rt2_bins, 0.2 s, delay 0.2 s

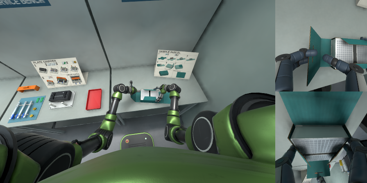R 513 -249 50, -3 50 -87, -100 2 5, 126, tips 0 -73 145, 12 73 146, -12 67 148. L 550 -30 107, 40 -20 -89, -22 -97 12, 21, tips 0 12 129, 12 -17 129, -12 -34 132. Base. Camera 98 -9 892, 49 -6 -87, -12 -99 0

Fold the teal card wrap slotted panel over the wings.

0 128 128 128 128 128 128 30 128 127 128 128 131 128 128 130 128 126 114 136 137 125 132 235 128 127 128 128 131 128 128 128 128 128 128 128
